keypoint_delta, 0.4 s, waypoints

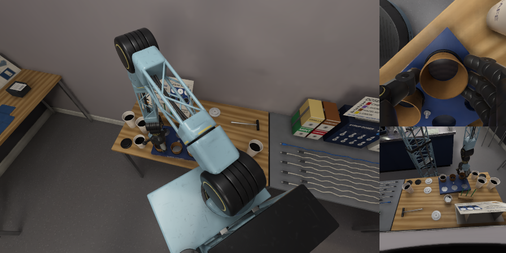R -204 1095 546, -1 100 2, -57 -2 82, 71, tips 0 -47 176, 30 43 178, 0 48 178, -30 43 178. Base. Camera 1176, 0 84 54, 100 0 0

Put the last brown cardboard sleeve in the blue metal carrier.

R500501501503501495497500504t500496500i500503500m500503500r500503500 B500500500
